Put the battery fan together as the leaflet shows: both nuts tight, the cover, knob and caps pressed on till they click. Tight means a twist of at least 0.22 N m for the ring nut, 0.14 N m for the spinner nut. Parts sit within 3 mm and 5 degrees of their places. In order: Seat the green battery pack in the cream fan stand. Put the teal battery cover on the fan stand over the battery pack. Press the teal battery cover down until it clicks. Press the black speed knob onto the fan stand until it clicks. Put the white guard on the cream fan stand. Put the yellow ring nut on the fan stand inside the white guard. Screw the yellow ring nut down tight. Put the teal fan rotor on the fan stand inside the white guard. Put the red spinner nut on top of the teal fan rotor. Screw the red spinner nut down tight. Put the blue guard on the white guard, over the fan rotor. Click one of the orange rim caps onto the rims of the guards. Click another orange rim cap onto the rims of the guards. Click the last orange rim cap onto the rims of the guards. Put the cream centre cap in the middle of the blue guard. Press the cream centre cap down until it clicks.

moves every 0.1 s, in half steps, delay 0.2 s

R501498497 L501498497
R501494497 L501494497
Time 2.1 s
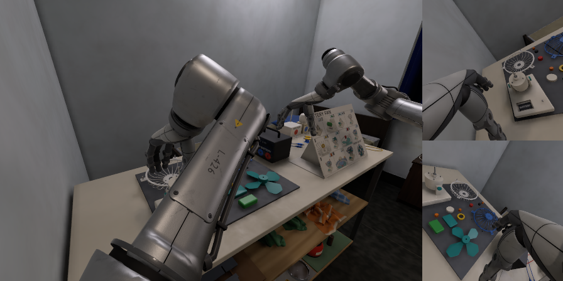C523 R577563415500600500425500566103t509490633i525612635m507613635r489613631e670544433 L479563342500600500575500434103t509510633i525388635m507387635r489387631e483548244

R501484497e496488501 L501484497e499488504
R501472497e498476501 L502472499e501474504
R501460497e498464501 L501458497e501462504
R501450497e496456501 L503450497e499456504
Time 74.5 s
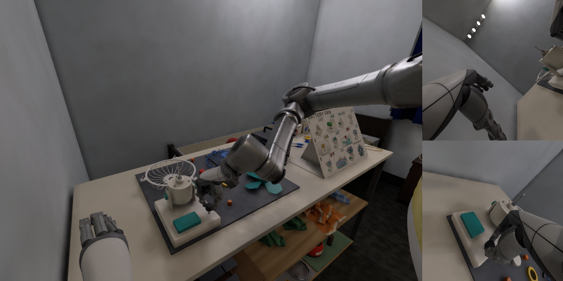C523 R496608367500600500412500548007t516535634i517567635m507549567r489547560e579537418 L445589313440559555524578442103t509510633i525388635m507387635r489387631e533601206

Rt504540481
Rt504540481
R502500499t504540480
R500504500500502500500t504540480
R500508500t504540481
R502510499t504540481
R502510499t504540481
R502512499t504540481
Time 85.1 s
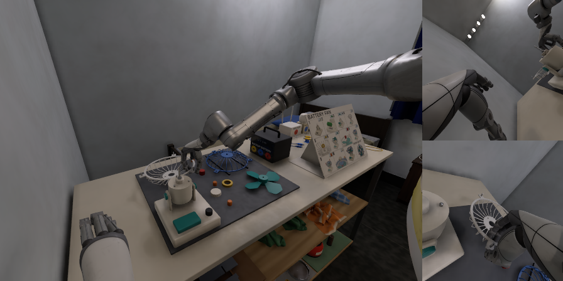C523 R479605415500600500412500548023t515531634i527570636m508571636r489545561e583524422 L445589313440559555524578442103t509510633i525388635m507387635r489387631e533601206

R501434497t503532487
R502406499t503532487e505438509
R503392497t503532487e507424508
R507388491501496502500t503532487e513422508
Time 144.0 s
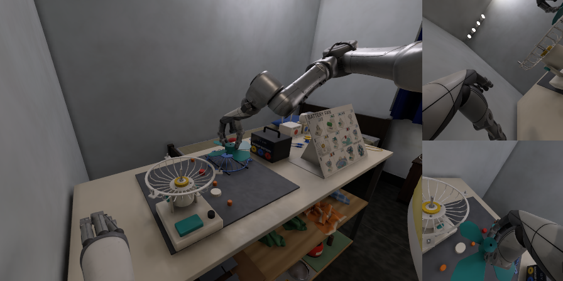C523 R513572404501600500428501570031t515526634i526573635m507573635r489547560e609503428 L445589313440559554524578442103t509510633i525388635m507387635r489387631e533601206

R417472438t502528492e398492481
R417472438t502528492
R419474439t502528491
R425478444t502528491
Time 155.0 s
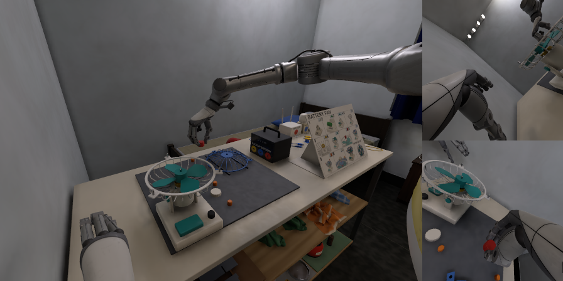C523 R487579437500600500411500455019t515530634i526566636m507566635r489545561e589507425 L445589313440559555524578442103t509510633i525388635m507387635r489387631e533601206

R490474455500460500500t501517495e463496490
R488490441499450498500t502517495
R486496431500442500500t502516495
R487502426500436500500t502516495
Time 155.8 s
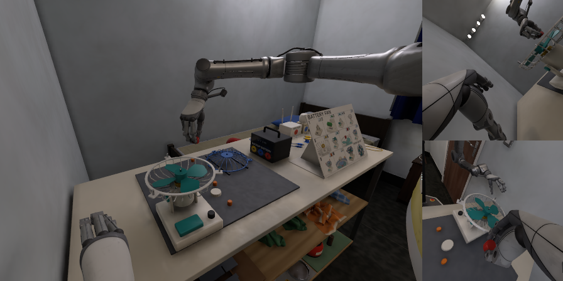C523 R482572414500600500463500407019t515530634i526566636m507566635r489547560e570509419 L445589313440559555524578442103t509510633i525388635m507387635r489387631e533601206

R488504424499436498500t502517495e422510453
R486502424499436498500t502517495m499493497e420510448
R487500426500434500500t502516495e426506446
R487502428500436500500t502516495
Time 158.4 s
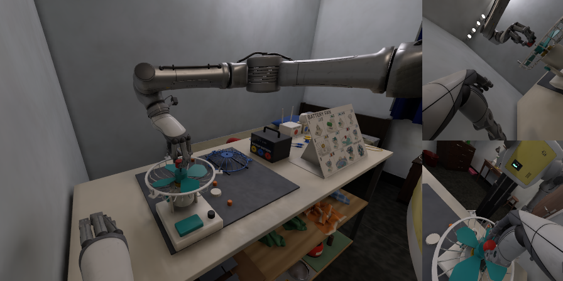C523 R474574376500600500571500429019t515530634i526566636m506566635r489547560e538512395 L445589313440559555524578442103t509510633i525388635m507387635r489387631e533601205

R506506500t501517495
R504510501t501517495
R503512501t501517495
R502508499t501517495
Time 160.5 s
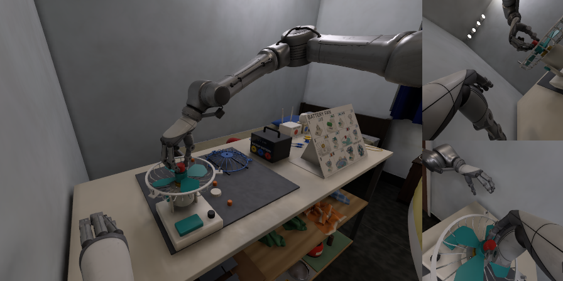C523 R474577377501600501414501449019t515531634i526565635m507567635r489547560e570490417 L445589312440559555524578442103t509510633i525388635m507387635r489387631e533601206

R506504500499572503500t501516496
R506502500500596500500t501516496
R504502499501614502500t501516496e470566494
R501502497501622502500t501516495
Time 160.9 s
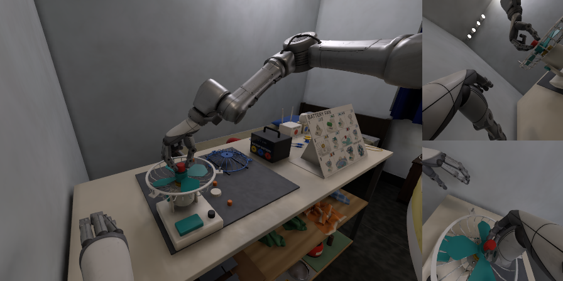C523 R474577377501600500400501501019t515531634i526566635m507567635r489547560e573502420 L445589313440559555524578442103t509510633i525388635m507387635r489387631e533601206

R501502497501622502500t501516495e422534460
R503502497502622499500t501516495
R503502497504610499500t500509498i499494498m500496499e412526442
R503502497504584499500t500501500i500499500m500499500
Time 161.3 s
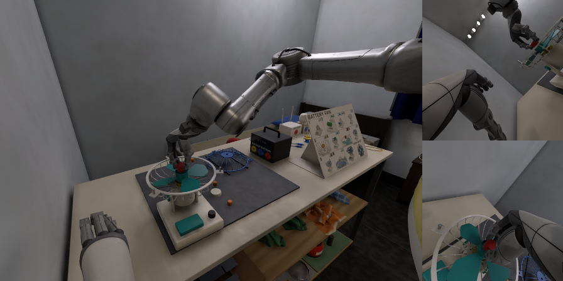C523 R474578377500600499438501579019t515531634i526566635m507567635r489547560e559510413 L445589313440559555524578442103t509510633i525388635m507387635r489387631e533601206

R505500496502542499500t500499500i500501500m500501500
R503498497502490499500
R503488497500444500500t500499500i499501500m500500499e533474527
R504474499500412500500t500499500m500501500e560462545
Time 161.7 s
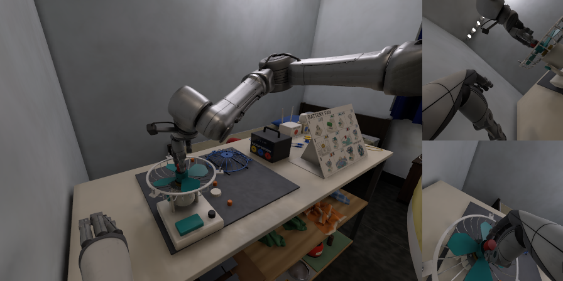C523 R474578377500600500470500595022t515529634i527567636m507569636r489547560e551513407 L445589313441559555524578442103t509510633i525388635m507387635r489387631e533601206

R504468499500396500500t499496500i500504500m500504500e580464552
R504476499498388501500t499494500i500509499m500507499r500498505e587472548
R502490499498388501500t501504501i500497500m500496500r500497511e577476539 Le496504501
R500494500498388501500t501506500i500495500m500495500e557464524
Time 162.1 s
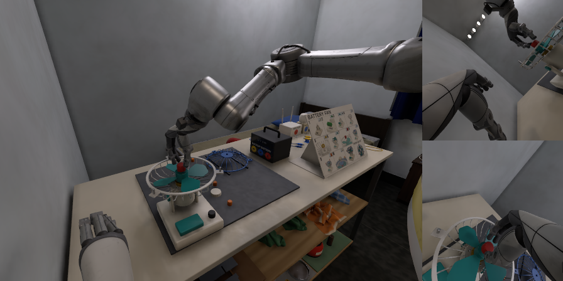C523 R475573376501600501418500557028t515527634i526570636m507572635r489547561e562506415 L445589312440559555524578442103t509510633i525388635m507387635r489387631e533601206

R502496499498396501500i500495500
R502498499496416501500t501506500i500496500m500496500e508442497
R500496500496432501500t501504500e486426484
R500494500498438501500t501504500
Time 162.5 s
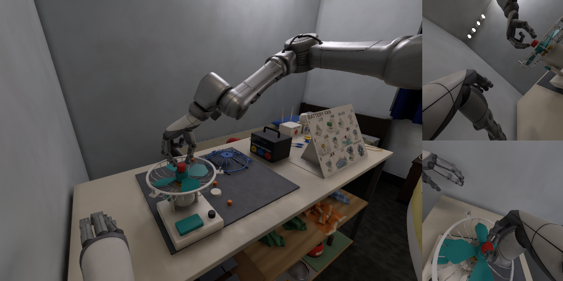C523 R475573376501600501402501483020t515531634i526568636m507569635r489544571e574498420 L445589313440559555524578442103t509510633i525388635m507387635r489387631e533601205

R498494501500438500500t500503499i499497499m500497499e479488488
R499496498500438500500t500501500i500500499m500499499e489560506
R503500497497436499500i500501500e493592509
R504500501499428498500
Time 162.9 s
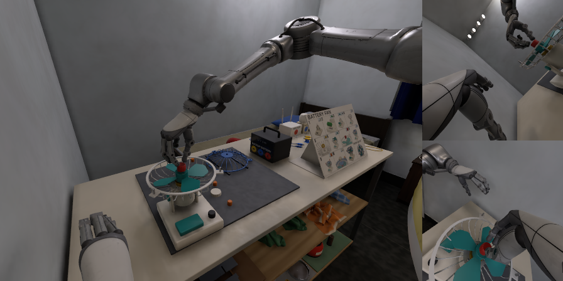C523 R474573377500600501420501440011t516536634i525564635m507565635r489544571e571487417 L445589312440559555524578442103t509510633i525388635m507387635r489387631e533601206

R504498499500408500500
R502498495500394500500
R502500495499388498500
R503500497501394497500e404522432
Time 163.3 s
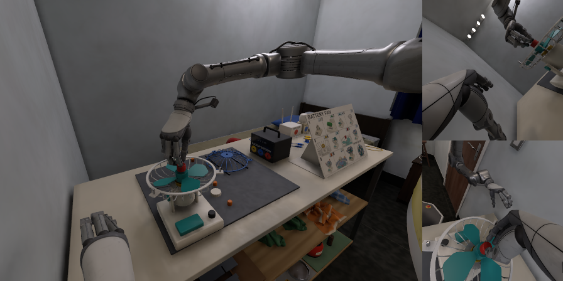C523 R474573377499600501467500405013t516536634i526565636m507565635r489544571e566504417 L445589313440559555524578442103t509510633i525388635m507387635r489387631e533601206

R503498497501404497500e412500429
R504496499501428497500 Le494504502
R504498501503462497500e462496465
hold
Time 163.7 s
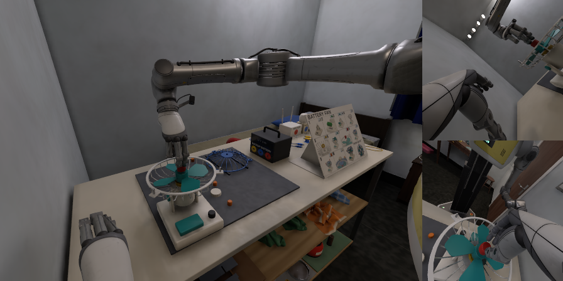C523 R474573376499600499539499408013t516536634i526565636m507565635r489544571e548509405 L445589313440559555524578442103t509510633i525388635m507387635r489387631e534600206

hold
hold
hold
R505510502
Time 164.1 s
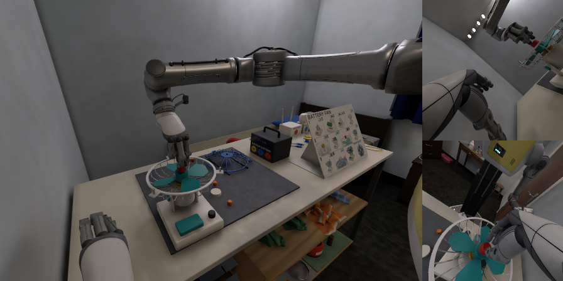C523 R475573376500600500548500412013t516536634i526565636m507565635r489544571e544509401 L445589313440559555524578442103t509510633i525388635m507387635r489387631e534600206

R506520504500506500500
R506520504500532500500
R505522502500562500500e544508540
R505522502500590500500e571500558
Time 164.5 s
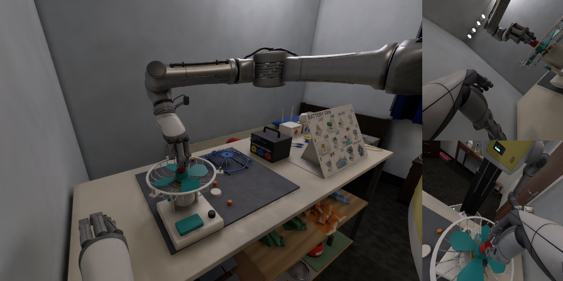C523 R474574377500600501539501408012t516537634i526566636m507565635r489544571e546510403 L445589312440559555524578442103t509510633i525388635m507387635r489387631e534600206

R505522502497606499500t500503499i499496499m500498499r500500499e588492564
R505522502496612499500t500505499r500500498e588482558
R505522502496610501500t500504499r500500497e582464545
R507520502496592501500e559452528
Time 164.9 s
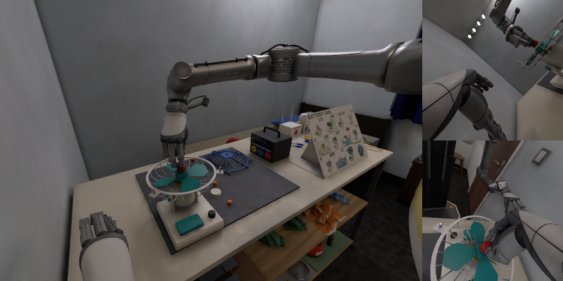C523 R474574377500600502479502402012t517538633i526566636m507566635r489544571e557506412 L445589313440559555524578442103t509510633i525388635m507387635r489387631e533601206

R506520500496572501500e531446510
R504522501498564501500m500497499r500500499e511434496
R504520501498562501500t500504500e507454495
R506522498496560499500t500504500e522520514
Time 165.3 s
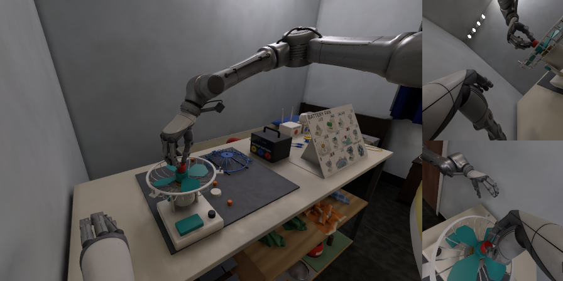C523 R474574377500600502421501438011t517538633i526566636m507565635r489544568e570490417 L445589312440559555524578442103t509510633i525388635m507387635r489387631e533601206

R508522497496560501500t500504500e533584527
R506522500498560501500t500504499e530608525
R506522500498576501500t500505499i499495498m500497499e514606514
R504522499500598500500t500506499r500500499e489588498
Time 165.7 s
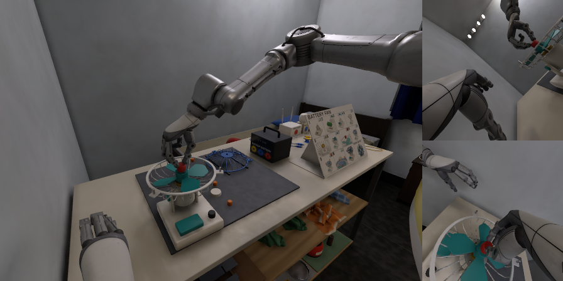C523 R475574377501600501403501477010t517539633i526565636m507566635r489544568e575498421 L445589313440559555524578442103t509510633i525388635m507387635r489387631e533601206

R504522499501610502500t500506498i499494498m500495498e461568484 Le498502501
R504522499501612502500t500508498i499494498r500501498e439552471
R502522499501612502500t500508498i499493498m500494498e424542459
R504522499500612500500t501511497e414524450
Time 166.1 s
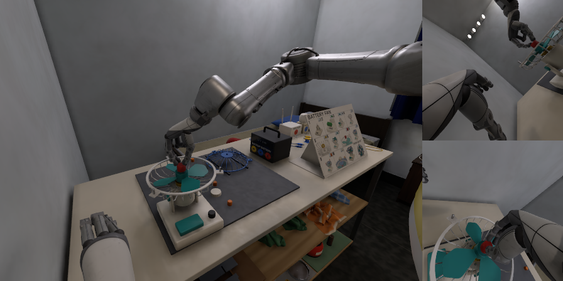C523 R475574378500600500413500550009t517538633i525563635m507565635r489544566e568510418 L445589313440559555524578442103t509510633i525388635m507387635r489387631e533601206

R502522499500600500500t501512497i499494499m500494498r500500499e417518446
R502520499501582497500t501513496i499494498e432514452
R502512499501550497500t501514496i499494498m499494497r500500499e455488467
R502500499t501515495i498493498m499493497r500501498e478476485
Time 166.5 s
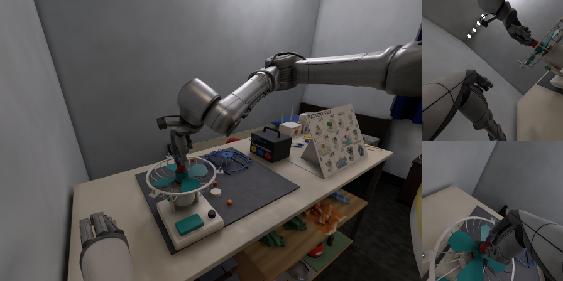C523 R475574377499600500462500592009t517538633i526562635m507564635r489545565e556512411 L445589312440559555524578442103t509510633i525388635m507387635r489387631e533601206

R502494499500484500500t501515495r500501497e506480506
R502492499501452502500t501512496i499495498m500495497
R502492499501422502500t500508498i500497499m500497499r500501498
R504492499500402500500t500505499i500498499m500499499
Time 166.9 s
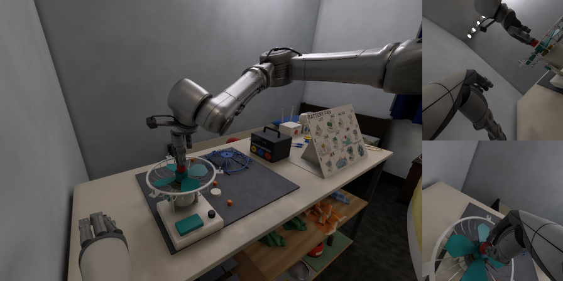C523 R475574377501600500466500594008t517538633i525562635m506564635r489546562e552508408 L445589313441559555524578442103t509510633i525388635m507387635r489387631e533601206

R504494499500392500500t500502500i500499500
R504498499498388501500t499494502i500503501m501502501r500498504
R502500499498386501500r500497510
R503500501498388501500e546456518
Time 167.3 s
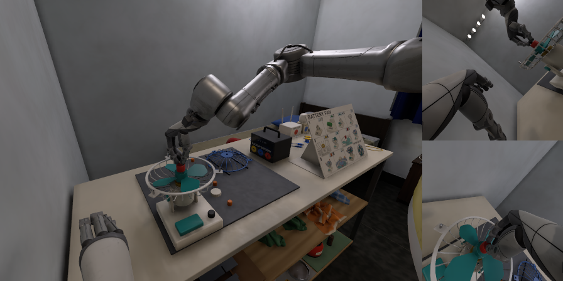C523 R475573377501600501413501549004t517541633i525561635m506563634r489547561e565506416 L445589312440559555524578442103t509510633i525388635m507387635r489387631e533601205

R502498499496402501500i501502500
R502498499496420501500i501502500m500501500r500500502
R502498499498432501500
R500498500500436500500e476474487
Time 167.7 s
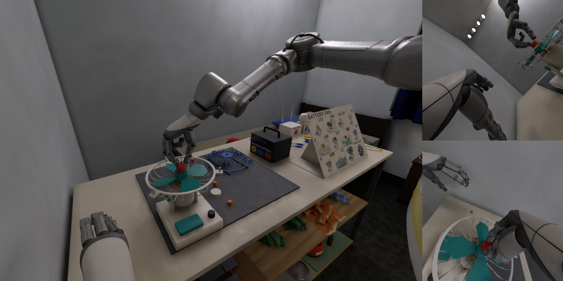C523 R475573377501600501405501469012t516536635i526564635m507565635r489544571e575494420 L445589313440559555524578442103t509510633i525388635m507387635r489387631e533602205

R499498498500434500500e480540498
R501498497498430501500e484584503
R506500498497422499500
R504498499499408498500
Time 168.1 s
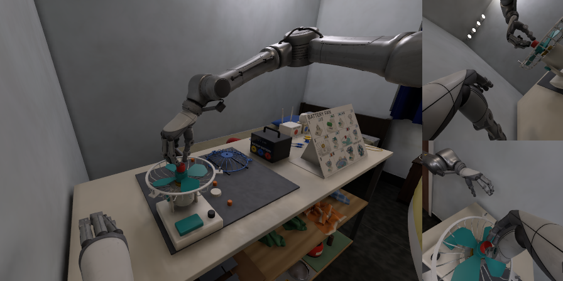C523 R474573377500600501426501432013t516536635i526565635m507565635r489544571e572494419 L445589312440559555524578442103t509510633i525388635m507387635r489387631e533601206

R503498497500394500500
R502500495500388500500e400534440
R503500497501392497500
R503498497501406497500e412502431
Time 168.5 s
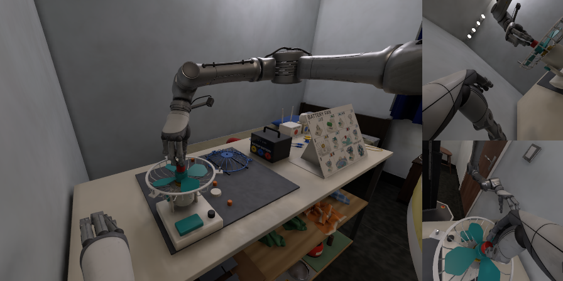C523 R475573377499600500487500401013t516536635i526565635m507565635r489544571e562508415 L445589313440559554524578442103t509510633i525388635m507387635r489387631e533601206

R504498499503430497500
R504496501503462497500
R505498502
R505498502502498499500
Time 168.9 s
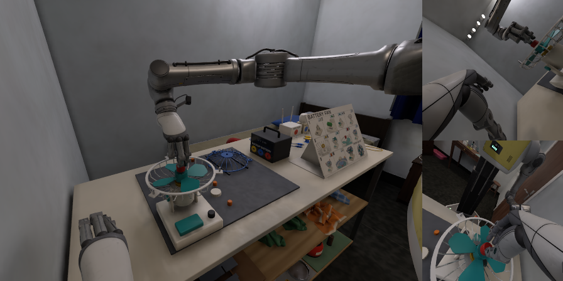C523 R475573376499600499546499411013t516536635i526565635m507565635r489544571e546510403 L445589312440559555524578442103t509510633i525388635m507387635r489387631e534600206

hold
hold
R502510499
R500520500502506499500e496506495
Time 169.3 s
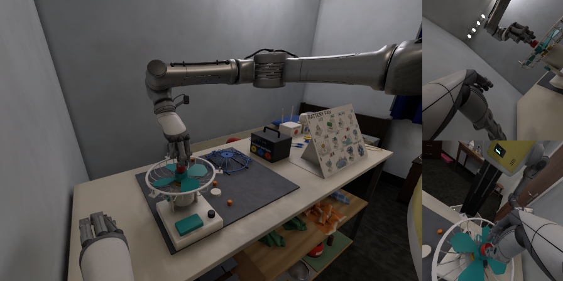C523 R475573377500600499548499412013t516536635i526565635m507565635r489544571e544510401 L445589313440559555524578442103t509510633i525388635m507387635r489387631e533601206

R501520502502532499500e521506516
R501524502500562500500m500501502e546506539
R501524504500588500500
R502524506500606500500
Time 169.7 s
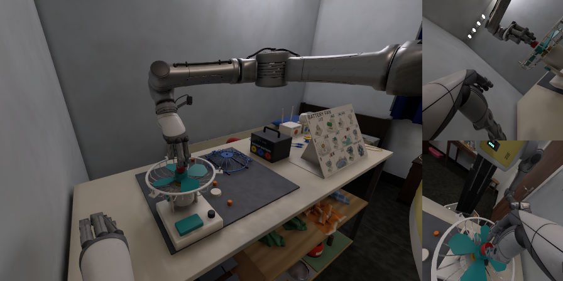C523 R475574376500600501534501406012t516536634i526565635m507564633r489544572e546510403 L445589312440559555524578442103t509510633i525388635m507387635r489387631e533601206

R502524506498612501500m499502503e591482559
R502524506498610501500t500499500m499503504e582460545
R503524503498592501500e556450527
R503522503498574501500e529440509
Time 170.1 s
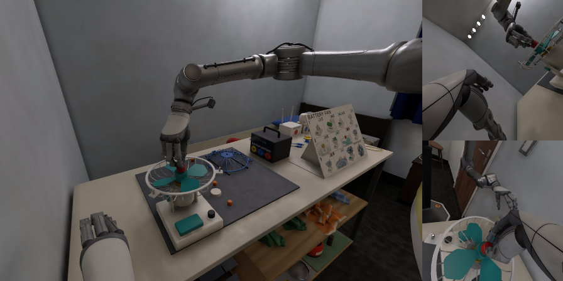C523 R474574377500600502460501408010t516538634i526565635m506563633r489544572e562506415 L445589312440559555524578442103t509510633i525388635m507387635r489387631e533601206

R504524505497564499500t500498501m501506505e512438498
R504524505497562499500t500498501m501507505e510462499
R507524502497560499500t499497501m501508505e522524514
R507524502497562499500m500509506e532582525
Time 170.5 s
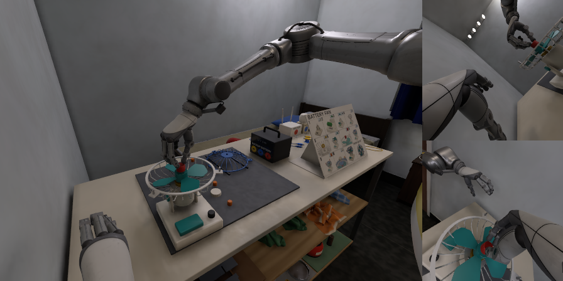C523 R474574377500600501418501443010t516537634i526566635m507561633r489544572e570491418 L445589312440559555524578442103t509510633i525388635m507387635r489387631e533601206

R507524502497564499500m500510506e527604522
R510524503497580499500m501511506
R507524502497600499500m501512506
R505524502498610501500t499496501m501512506
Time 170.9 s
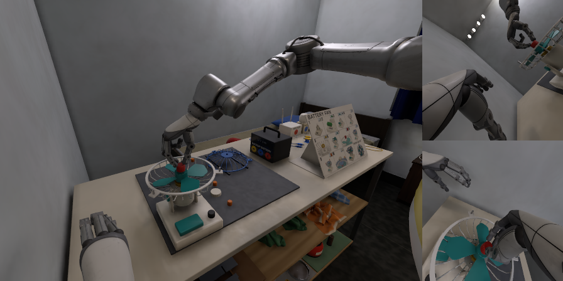C523 R474574377500600501401500485010t516537634i526566635m506561634r489544572e575500421 L445589313440559555524578442103t509510633i525388635m507387635r489387631e533601206

R505524502498614501500m500513506e436552468
R505524502499614498500e421534458
R505524502499612496500m500514506e411522446
R505524502499598498500m501515507e425520450
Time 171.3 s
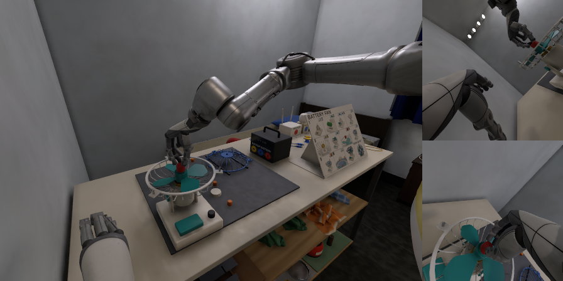C523 R474574377499600500420499560010t516537634i526566635m507562634r489544572e568512418 L445589312440559555524578442103t509510633i525388635m507387635r489387631e533601206

R506522500499578498500t499496501m501516507e443512459
R506514500499548498500m501517507e460488472
R504502501m501518507e486476490
R505496502500482500500e512480511
